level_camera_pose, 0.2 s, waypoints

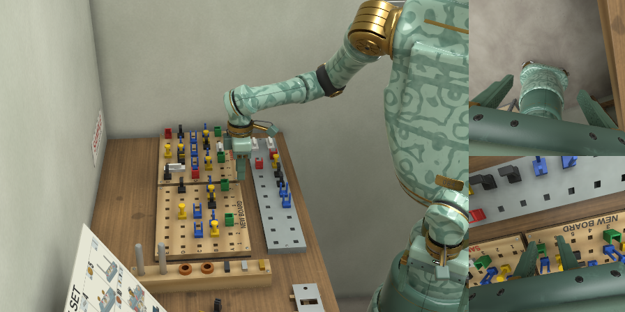R 16 879 1365, 0 100 0, 8 0 -100, 34. L 401 875 891, 0 100 0, -85 0 52, 110. Base. Camera 1774, 0 52 85, 100 0 0
R504720591500600500508500400034 L600719473500600500415500552110 B500500500

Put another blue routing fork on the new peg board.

R517720586501600500508500400034 L600718473
